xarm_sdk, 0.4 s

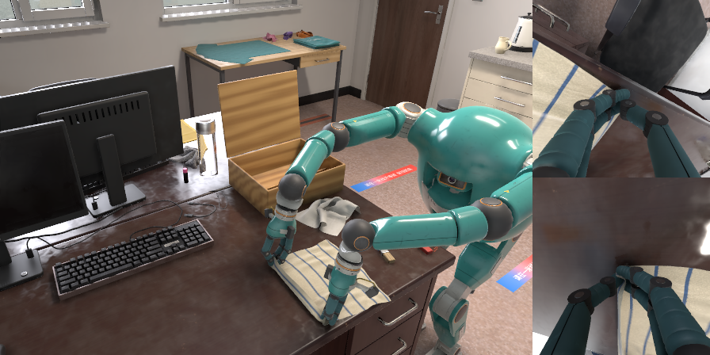R 746 -113 22, 25 0 -97, -97 -1 -25, 0, tips 0 -5 146, 12 1 145, -12 5 148. L 747 127 24, 25 0 -97, 85 48 22, 0, tips 0 -7 141, 12 3 143, -12 -4 147. Base. Camera 1247 599 810, -48 -72 -51, -83 55 1
right.set_servo_cartesian([745.6, -113.2, 22.0, -165.8, -0.2, -89.3])
right.set_gripper_position(0)
right.move_thumb(0.0, -4.8, 145.6)
right.move_index(11.5, 1.4, 145.5)
right.move_middle(-11.5, 4.7, 148.1)
left.set_servo_cartesian([746.9, 126.9, 23.7, 167.1, 7.2, 118.0])
left.set_gripper_position(0)
left.move_thumb(0.0, -6.9, 140.9)
left.move_index(11.5, 3.4, 143.4)
left.move_middle(-11.5, -4.2, 147.0)
base.move(0.0, 0.0, 0.0)

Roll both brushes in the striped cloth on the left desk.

right.set_servo_cartesian([748.6, -112.4, 22.1, -165.8, -0.2, -89.3])
right.move_thumb(0.0, -8.8, 144.6)
right.move_index(11.5, 8.4, 145.9)
right.move_middle(-11.5, 7.7, 145.6)
left.set_servo_cartesian([749.4, 127.0, 23.7, 167.1, 7.2, 118.0])
left.move_thumb(0.0, 4.6, 142.8)
left.move_index(11.5, -5.3, 145.0)
left.move_middle(-11.5, -5.1, 144.5)
